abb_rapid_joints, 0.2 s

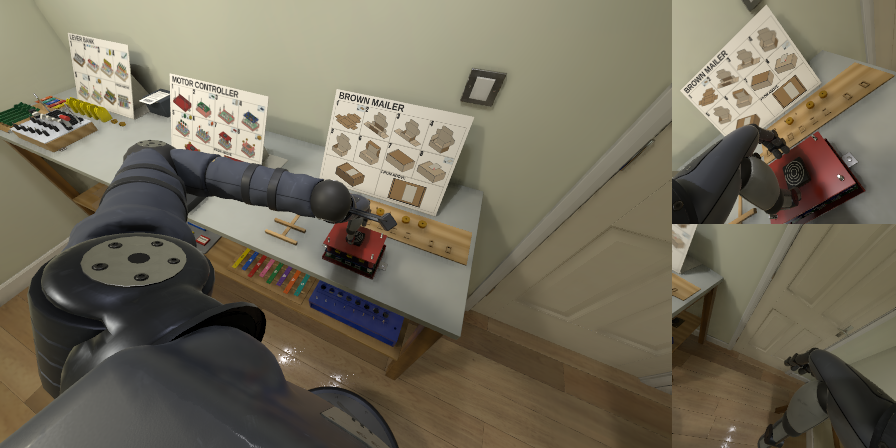R joints -8 65 54 127 79 -105 16, 357 -452 331, 0 0 -100, 100 0 0, 96, tips 15 -12 123, 21 106 124, 4 106 125, -13 107 122, -28 104 102. L joints 57 66 -77 132 32 -79 83, 456 255 113, 1 -1 -100, -97 -22 -1, 50, tips 15 -14 125, 23 -79 126, 6 -79 126, -10 -40 66, -21 -39 60. Torso joints 735. Base. Head 38 50. Camera 110 47 621, 50 40 -77, 62 -78 0
T_ROB_R: MoveAbsJ [-8.1,64.6,53.8,126.8,79.0,-105.0,15.9], vmax, fine, tool0;
T_ROB_R: g_MoveTo 96.0;
T_ROB_R: Set_thumb [14.9,-12.0,123.1];
T_ROB_R: Set_index [21.1,105.6,124.2];
T_ROB_R: Set_middle [3.9,106.2,125.3];
T_ROB_R: Set_ring [-12.6,106.7,121.6];
T_ROB_R: Set_little [-28.2,104.4,102.2];
T_ROB_L: MoveAbsJ [56.8,66.3,-76.7,131.6,31.6,-78.5,83.1], vmax, fine, tool0;
T_ROB_L: g_MoveTo 50.2;
T_ROB_L: Set_thumb [14.6,-13.9,124.6];
T_ROB_L: Set_index [23.5,-79.0,125.8];
T_ROB_L: Set_middle [5.9,-79.3,125.8];
T_ROB_L: Set_ring [-9.6,-40.3,65.9];
T_ROB_L: Set_little [-21.3,-39.1,59.6];
Set_torso [734.9];
Set_base [0.0,0.0,0.0];
Set_head [38.4,50.4];

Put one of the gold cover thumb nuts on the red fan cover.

T_ROB_R: MoveAbsJ [-8.1,64.7,53.7,126.7,79.0,-104.9,15.9], vmax, fine, tool0;
T_ROB_L: MoveAbsJ [58.7,65.8,-75.3,129.2,34.8,-77.1,79.1], vmax, fine, tool0;
T_ROB_L: g_MoveTo 40.2;
T_ROB_L: Set_thumb [14.6,-18.9,124.5];
T_ROB_L: Set_index [23.5,-74.0,125.8];
T_ROB_L: Set_middle [5.9,-73.3,125.8];
T_ROB_L: Set_ring [-9.6,-40.4,65.5];
T_ROB_L: Set_little [-21.3,-39.4,59.1];
Set_head [38.2,50.4];
